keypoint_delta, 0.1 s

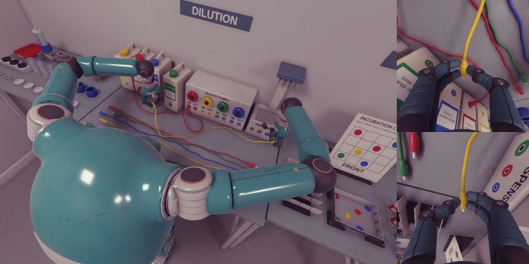R 417 693 548, 13 99 6, 2 -6 100, 8, tips 0 -12 144, 12 14 146, -12 13 146. L -176 692 756, 4 99 16, -92 9 -37, 8, tips 0 14 145, 12 -12 146, -12 -10 147. Base. Camera 784, 6 76 64, 100 -8 0

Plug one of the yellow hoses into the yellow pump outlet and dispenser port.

R504502495500500518491500501t500521489i500482492m500482491 L540501482513499508500500497t500469481i500525487m500526486 B500500500
